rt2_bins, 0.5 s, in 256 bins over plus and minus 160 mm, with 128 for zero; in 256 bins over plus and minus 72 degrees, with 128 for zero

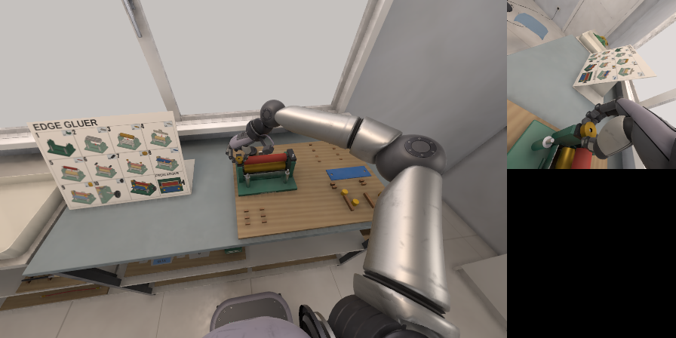R 532 -26 917, -1 0 -100, 29 96 0, 15, tips 5 27 103, 21 50 104, 5 59 105, -8 36 47. Base. Head -8 49. Camera 127 -12 1330, 65 -10 -75, -15 -99 0

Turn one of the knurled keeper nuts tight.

0 128 131 127 127 128 152 196 115 106 137 131 136 131 129 145 134 128 128 128 128 128 128 128 128
